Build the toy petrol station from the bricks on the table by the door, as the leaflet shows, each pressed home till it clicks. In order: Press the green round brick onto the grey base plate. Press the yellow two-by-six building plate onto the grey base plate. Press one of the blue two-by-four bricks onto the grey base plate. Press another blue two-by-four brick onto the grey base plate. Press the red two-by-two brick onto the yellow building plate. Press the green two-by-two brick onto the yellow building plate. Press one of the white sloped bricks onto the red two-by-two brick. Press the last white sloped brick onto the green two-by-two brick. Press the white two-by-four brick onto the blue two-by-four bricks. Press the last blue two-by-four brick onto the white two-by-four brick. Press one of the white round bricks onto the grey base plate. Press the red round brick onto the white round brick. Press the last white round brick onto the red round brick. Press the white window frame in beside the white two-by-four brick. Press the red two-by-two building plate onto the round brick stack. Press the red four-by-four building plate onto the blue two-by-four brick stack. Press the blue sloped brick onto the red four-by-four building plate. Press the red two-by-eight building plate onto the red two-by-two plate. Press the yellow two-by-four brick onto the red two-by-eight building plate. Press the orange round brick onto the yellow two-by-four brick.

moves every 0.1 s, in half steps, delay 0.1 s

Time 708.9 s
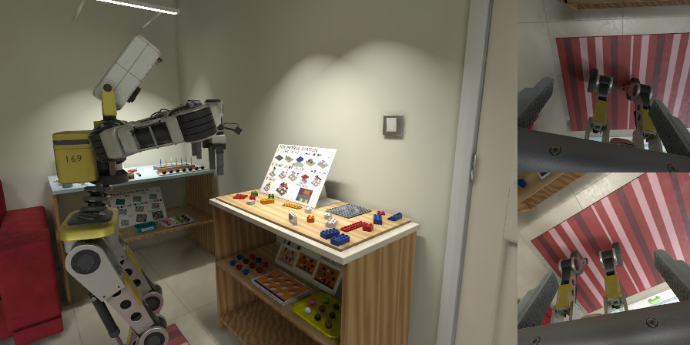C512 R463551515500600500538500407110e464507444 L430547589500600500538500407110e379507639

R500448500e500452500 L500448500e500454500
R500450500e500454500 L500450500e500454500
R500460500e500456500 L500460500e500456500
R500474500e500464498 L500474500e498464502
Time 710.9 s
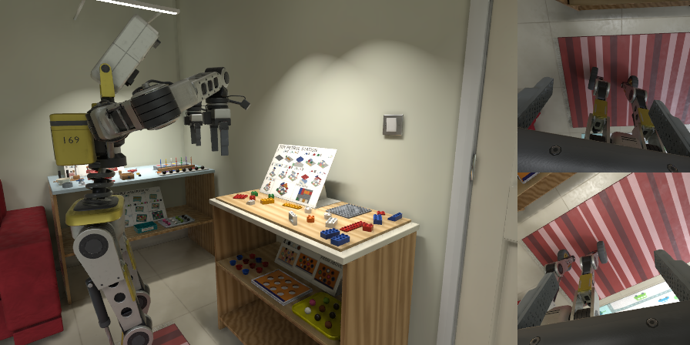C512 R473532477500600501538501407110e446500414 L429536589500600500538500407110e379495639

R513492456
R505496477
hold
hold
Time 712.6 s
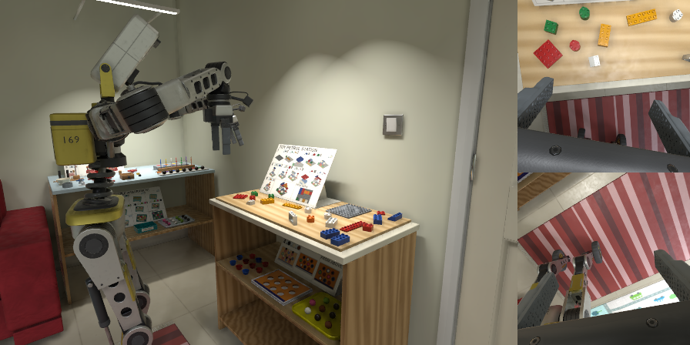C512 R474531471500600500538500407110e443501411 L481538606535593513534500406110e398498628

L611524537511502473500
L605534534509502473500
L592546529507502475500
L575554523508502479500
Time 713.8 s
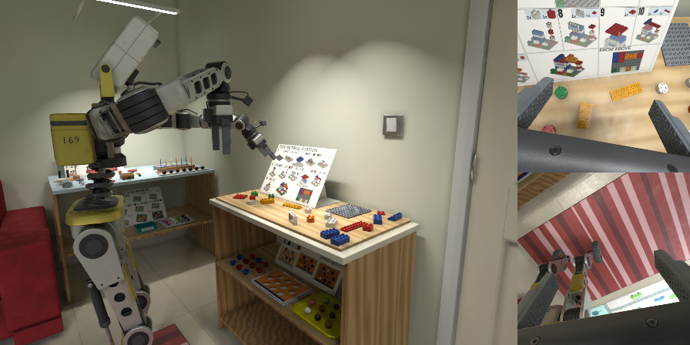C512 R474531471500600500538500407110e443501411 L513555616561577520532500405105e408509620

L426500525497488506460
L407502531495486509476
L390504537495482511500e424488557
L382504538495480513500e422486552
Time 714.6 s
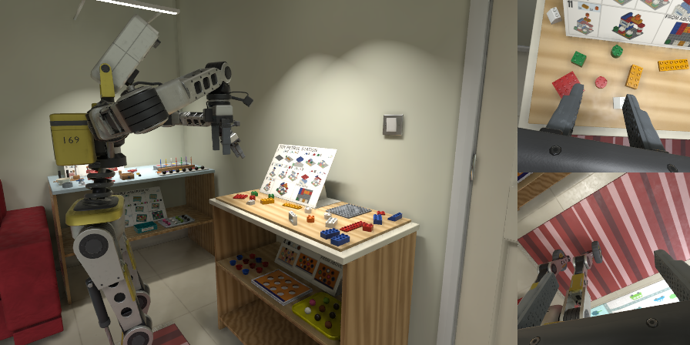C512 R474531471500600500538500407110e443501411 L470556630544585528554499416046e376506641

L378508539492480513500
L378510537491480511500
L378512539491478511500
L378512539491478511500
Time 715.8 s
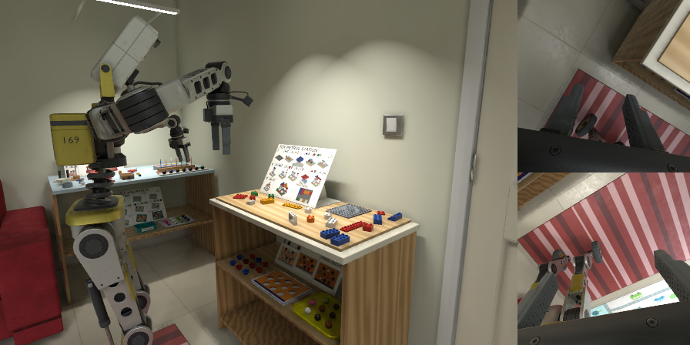C512 R474531471500600500538500407110e443501411 L393565655513597521586499448046e312509633

L383532534489480507500
L387538534489478505500
L389544533489478505500e454500455
L391552531489480505500e465504462
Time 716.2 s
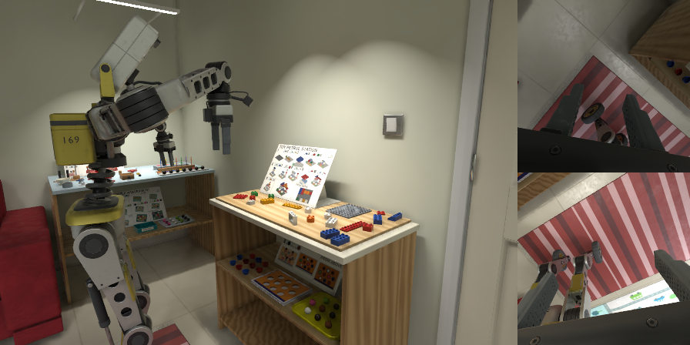C512 R474531471500600500538500407110e443501411 L368572662506599514593499462046e299509623

L399562530489480505500e477502475
L409572527488480503500e488502485
Re498494500 L426582521488480503500e502508498
L445584515488482503500
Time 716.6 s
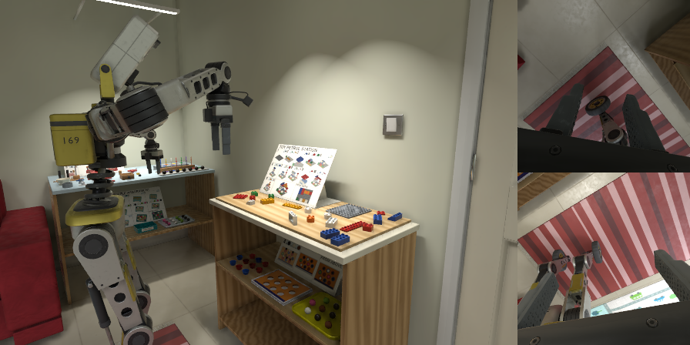C512 R474531471500600500538500407110e443501411 L347586668502600506597500476046e296510619

L469572508492488503500
L486554502496490502500
L496528500498494500500
hold
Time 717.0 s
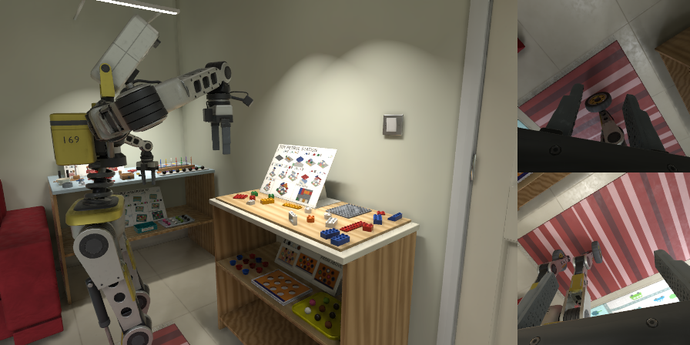C512 R474531471500600500538500407110e442500411 L341600670500600500599500485046e299511623

hold
hold
hold
hold
B503500495
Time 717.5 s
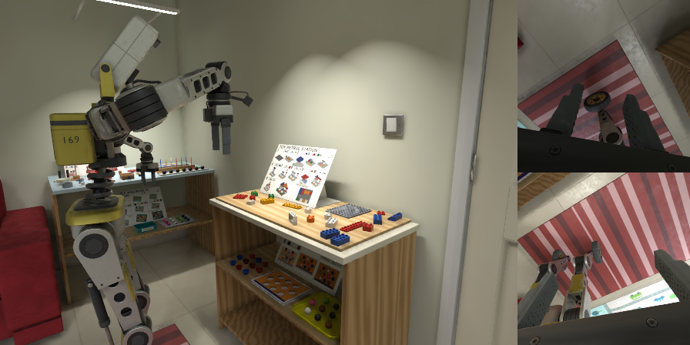C512 R474531471500600500538500407110e442500411 L341601670500600500599500486046e299511622

B507500485
B512500473
L504500500 B517499463
L504500500 B522499453
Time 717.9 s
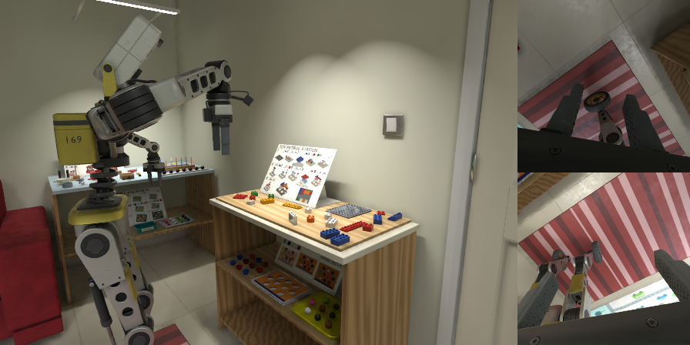C512 R475531465500600500531500405110e439500407 L357601672500600500598500479046e311511628

R502502498 L504500500 B526499444
B529499437
R500500498 L502500500 B532498431
B534497425
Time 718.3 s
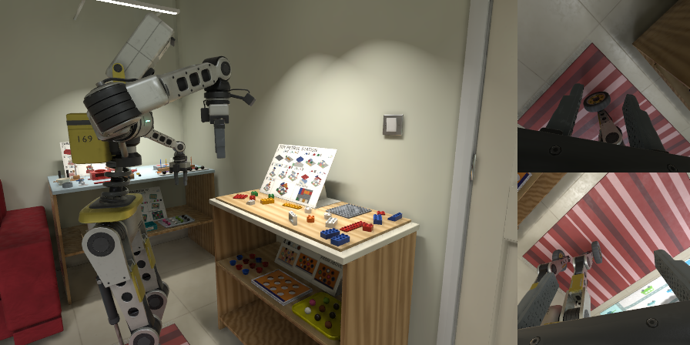C512 R476531449500600500513500401110e430500398 L397601674500600500592500461046e345511639

B536497421
B537497420
L500500500 B537497419
B536497420
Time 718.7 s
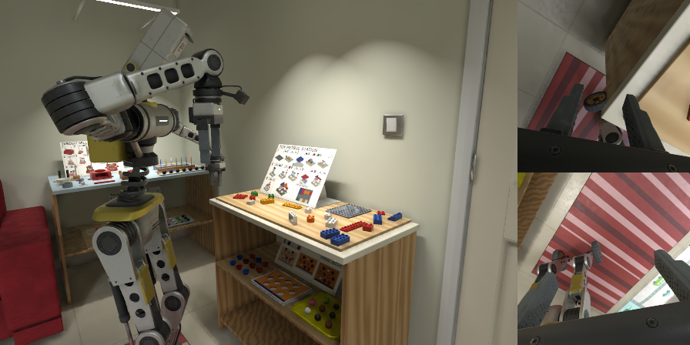C512 R472531428500600500490500401110e416500390 L450601665500600500580500441046e390511644

B535498423
B533498427
B531498433
B528498439
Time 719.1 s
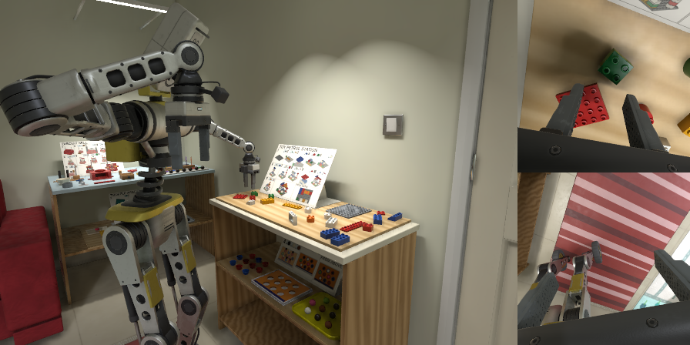C512 R464531410500600500468500405110e401500385 L494601647500600500566500424046e432511639

B524499448
L498500502 B519499457
R500500502 B515500467
R500500502 B510500477
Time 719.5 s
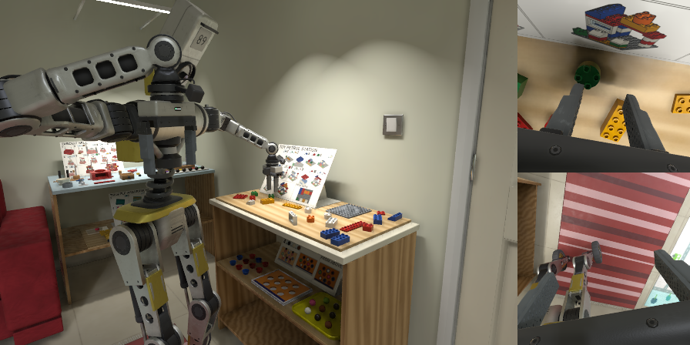C512 R458531400500600500456500410110e392500384 L519601631500600500555500416046e456511631

B505500488
R500498502 L496500502
hold
hold
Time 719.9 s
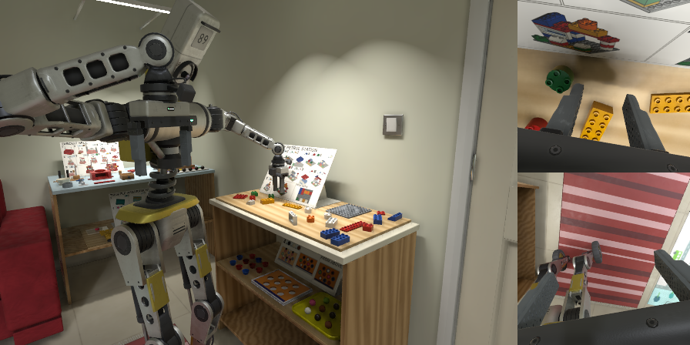C512 R457531398500600500454500411110e390500384 L522601628500600500553500415046e459511630

hold
hold
hold
L498484504500498500500
L493470511500496500500
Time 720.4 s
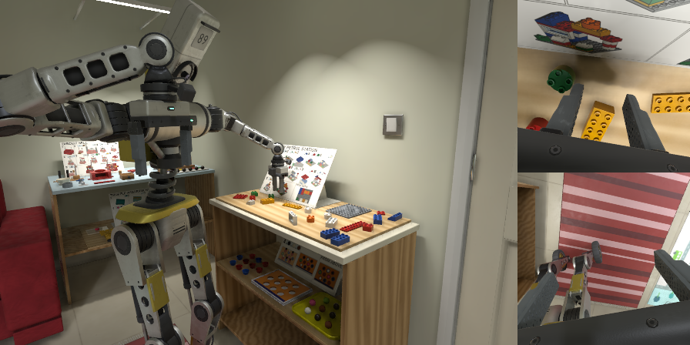C512 R457531398500600500454500411110e390500384 L522600628500600500553500415046e458511630

L477466529500492500500
L467472546500490500500
L466488550500490500500
L471506542500492500500
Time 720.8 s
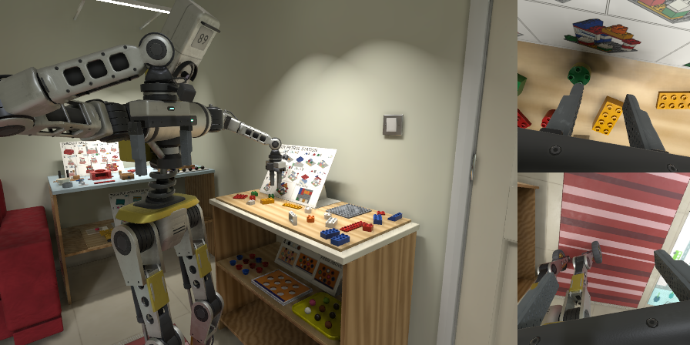C512 R457531398500600500454500411110e390500384 L517594635500600500558500419046e451509630

L483516524
L495516509500498500500
hold
hold
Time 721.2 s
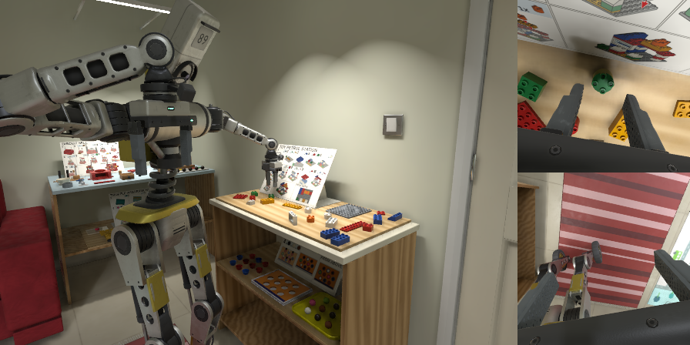C512 R457531398500600500454500411110e390500384 L514597640500600500560500420046e450510630

L500500500
hold
L500504500
L498518500500504500500e502508500
L496534498500506500500e506516499
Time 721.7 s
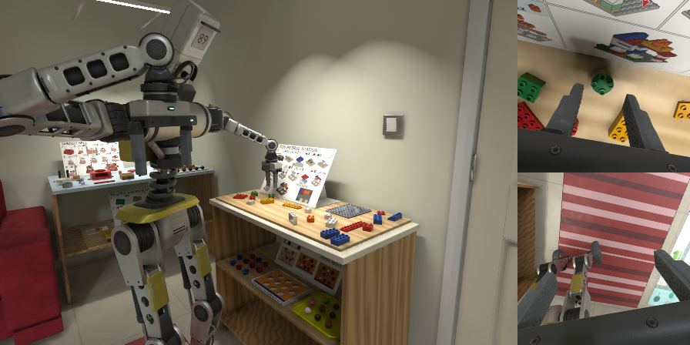C512 R457531398500600500454500411110e390500384 L514598640500600500560500420046e451511630

L496542498500508500500
L498542498500508500500
L498540498
L500536500500502500500
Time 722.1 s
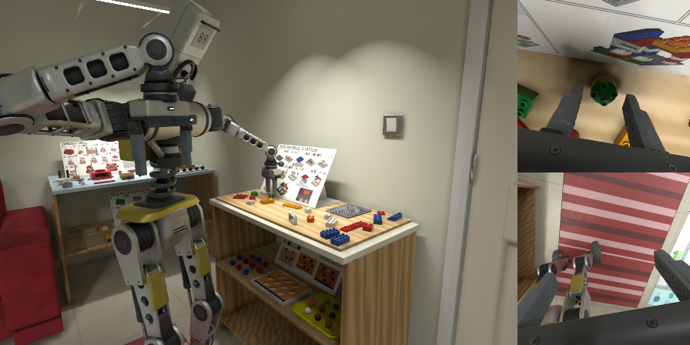C512 R457531398500600500454500411110e390500384 L514607639500600500556500417046e454513630

L500526500
L500514500
hold
hold
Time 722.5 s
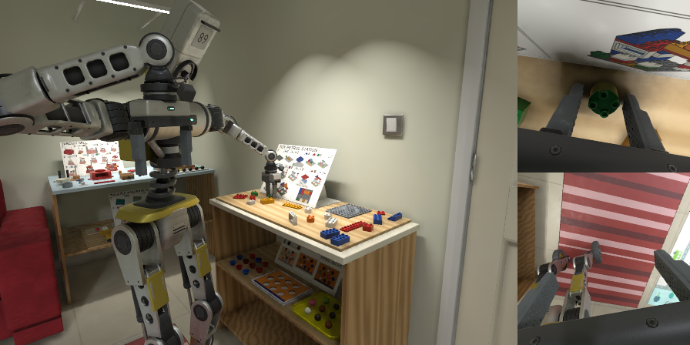C512 R457531398500600500454500411110e390500384 L513611639500600500555500417046e455514630

L500500500500500500460
L500500500500500500460
L500500500500500500460
L500500500500500500490
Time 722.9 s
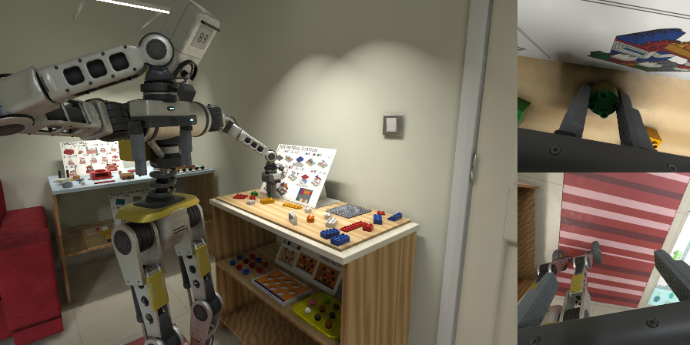C512 R457531398500600500454500411110e390500384 L514611639500600500555500417031e455514630

L500496500500500500490
L500480500500498500490
L500462498
L504442485500496500500
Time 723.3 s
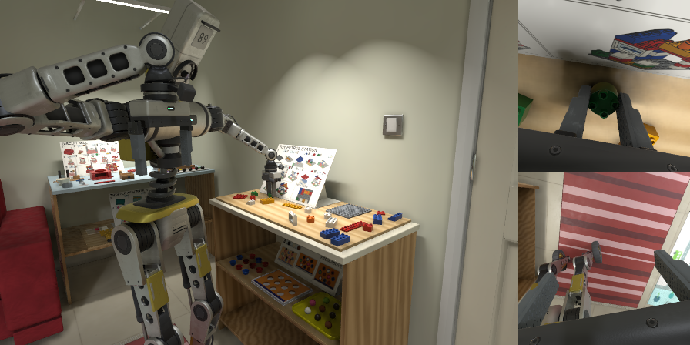C512 R457531398500600500454500411110e390500384 L514608639500600500556500417031e455514630

L511428471500492500500e476480501
L518428449500490500500e484488500
L526438430500490502500
L534454415500490502500
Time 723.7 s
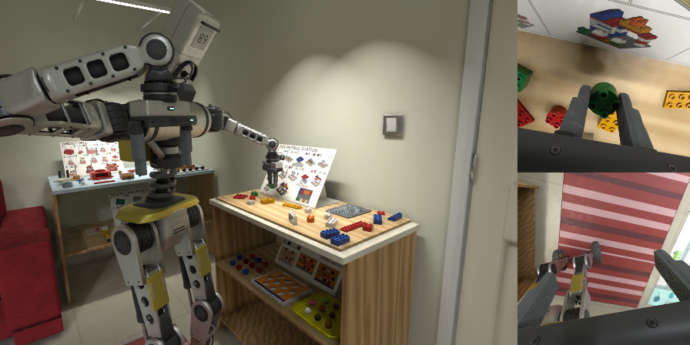C512 R457531398500600500454500411110e390500384 L517592629500600500561500421031e451509630

L535470407500490500500
L535484407498490500500
L530492416498490500500
L524496435500492500500e538508497
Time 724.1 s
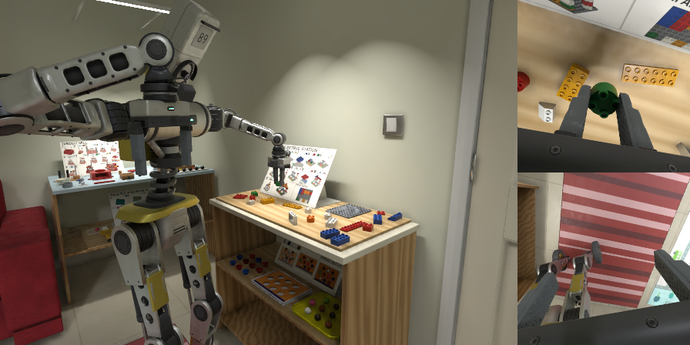C512 R457531398500600500454500411110e390500384 L524588610500600500567500426031e459508630

L519498453
L509500475498498500500
hold
hold
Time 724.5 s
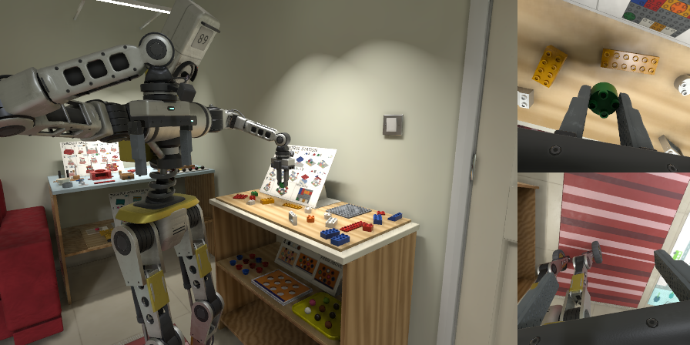C512 R457531398500600500454500411110e391500384 L526588604500600500569500427031e463509629

hold
hold
hold
B508500503
B522500508
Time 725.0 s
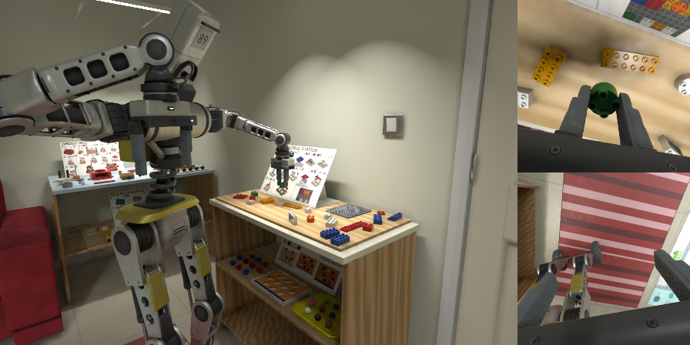C512 R457530398500600500454500411110e392500383 L527587604500600499569500428031e464509629

B537500513
L506502497 B549501517
B557501519
B559501520
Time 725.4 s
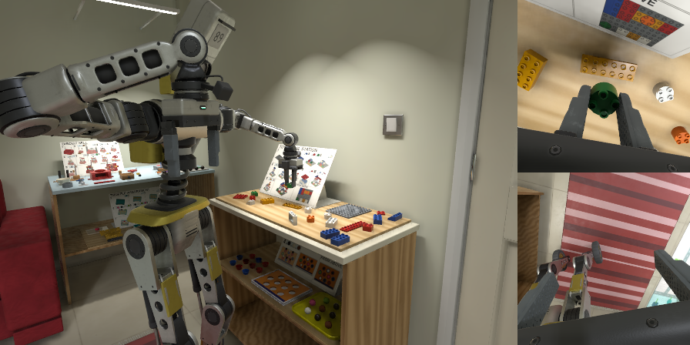C512 R480531392500600500458500409110e415500374 L540588600500600499572500431031e475509623

B557501519
B550501517
B539501514
B524500509
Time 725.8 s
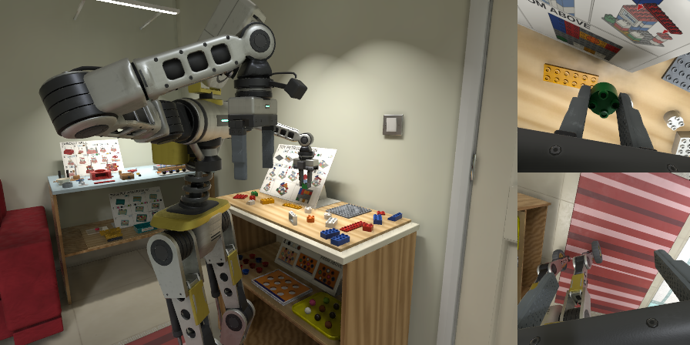C512 R507531385500600500463500407110e442500364 L555588597499600500576500435031e489509616

hold
hold
hold
hold
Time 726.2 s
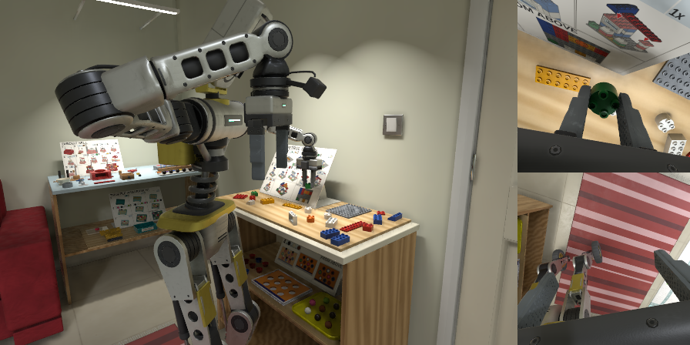C512 R508531385500600500464500407110e444500363 L556587597500600499576500435031e490509616

hold
hold
hold
L512500486500498500500
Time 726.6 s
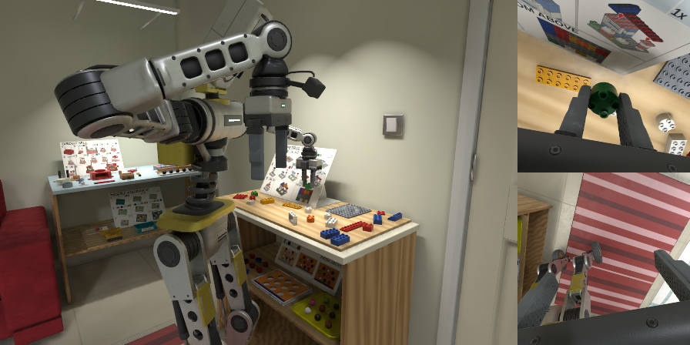C512 R508531385500600500464500407110e444500363 L556588597500600500576500435031e490509616

L529500472500494500500
L549500456500492500500
L562500446500490500500
L578502442500488500500
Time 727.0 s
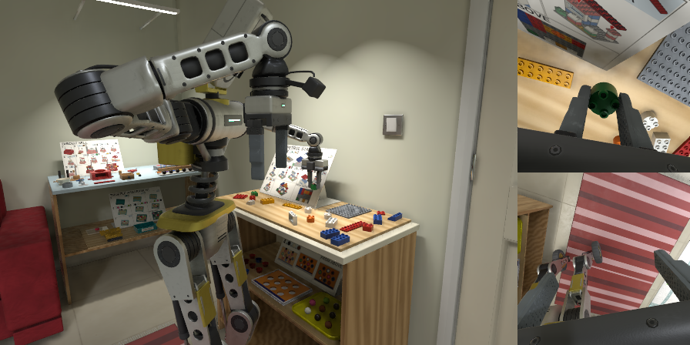C512 R509531385500600500464500407110e444500363 L565588588500600500579500439031e502509614

L587504451500486500500
L596506474500486500500
L599510502500486498500
L595514533500488498500
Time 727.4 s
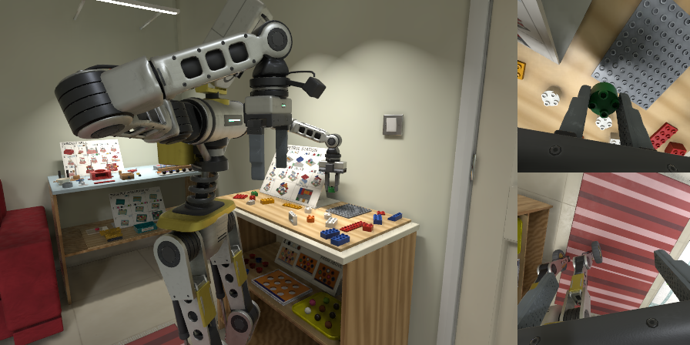C512 R509531385500600500464500407110e444500363 L585589582499600499585500448031e522510608

L585520556500488498500
L573530570500486498500
L561538571502486498500e556512461
L543546555502490500500
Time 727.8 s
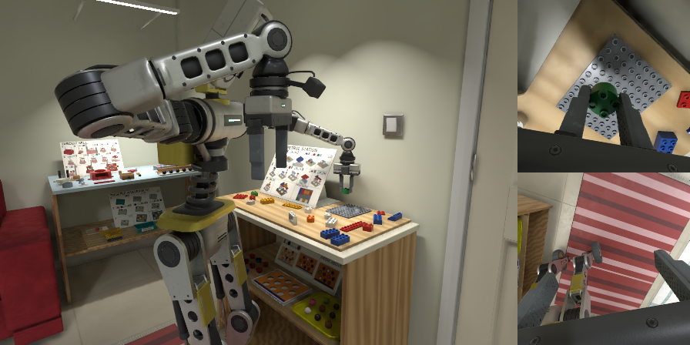C512 R509531385500600500464500407110e444500363 L601595595499600499590500457031e535512599

L526548533502494498500
L508542517
L501526506
L500510502500498500500
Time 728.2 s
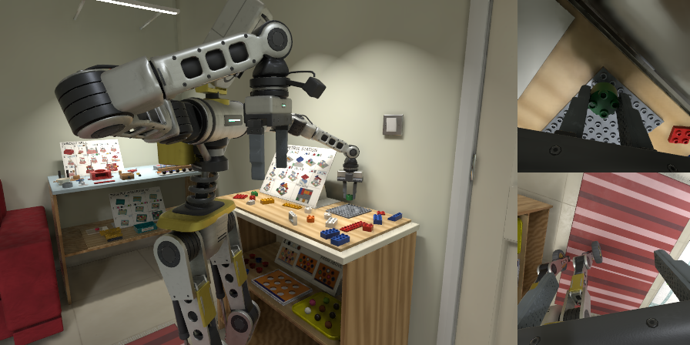C512 R509531385500600500464500407110e444500363 L604604600500600500591500459031e540516595

hold
L500500500
hold
L498502500
L500514500
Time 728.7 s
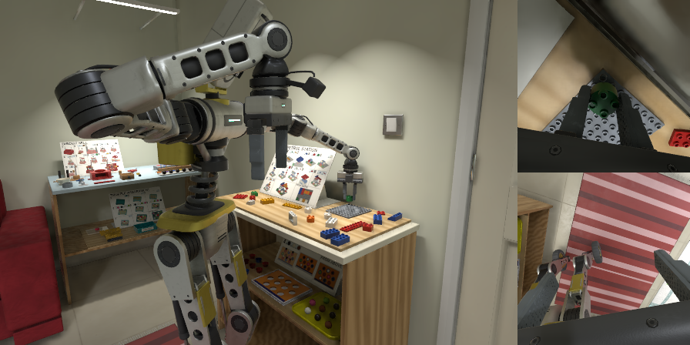C512 R509531385500600500464500407110e444500363 L604604599500600499592500460031e540516594

L500524502
L500522500
L500514500
L500508500
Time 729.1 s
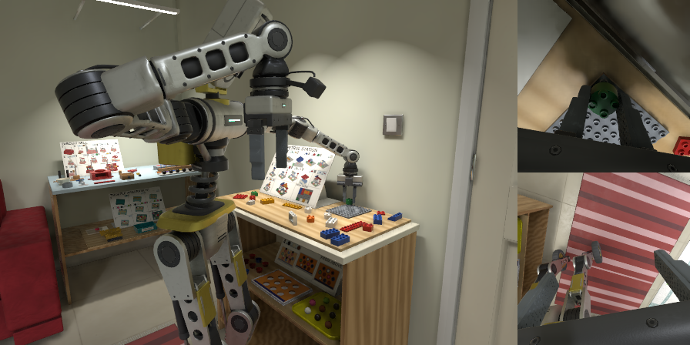C512 R509531385500600500464500407110e444500363 L604608600500600499592500460031e541518593

L498506502
L498512502
L500520500
L500520500
